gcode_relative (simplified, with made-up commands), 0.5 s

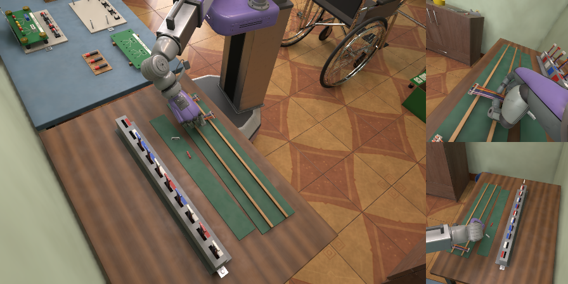R 371 528 831, -38 -5 -93, -14 99 0, 0, tips 17 33 104, 18 61 104, 7 34 81, -9 30 74, -18 31 66. Base. Camera 649 1097 1593, -30 -50 -81, -90 43 7

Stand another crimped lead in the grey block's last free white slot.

G91 G1 X32.3 Y-2.8 Z51.2 A2.5 B-19.2 C1.1 S0.0
